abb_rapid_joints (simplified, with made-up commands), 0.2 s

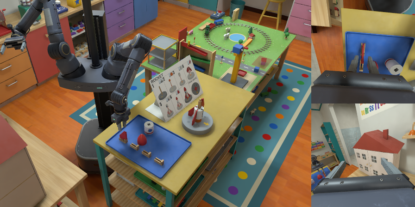R joints 16 -28 -77 125 55 84 51, 186 -437 430, 98 18 -7, 18 -98 -10, 110. L joints 20 46 18 96 -48 47 -96, 493 250 124, 0 0 -100, -82 57 0, 28. Torso joints 578. Base. Camera 1674 497 1328, -76 -3 -65, -5 100 0
T_ROB_R: MoveAbsJ [16.3,-27.6,-77.4,124.9,54.6,84.2,51.2], v10, fine, tool0;
T_ROB_R: g_MoveTo 110.0;
T_ROB_L: MoveAbsJ [19.8,46.5,18.2,96.1,-48.0,47.4,-95.8], v10, fine, tool0;
T_ROB_L: g_MoveTo 28.1;
Set_torso [577.8];
Set_base [0.0,0.0,0.0];

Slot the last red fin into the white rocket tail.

T_ROB_L: MoveAbsJ [19.7,48.7,17.1,95.6,-49.3,45.5,-95.0], v50, fine, tool0;
Set_base [0.0,-0.1,0.0];
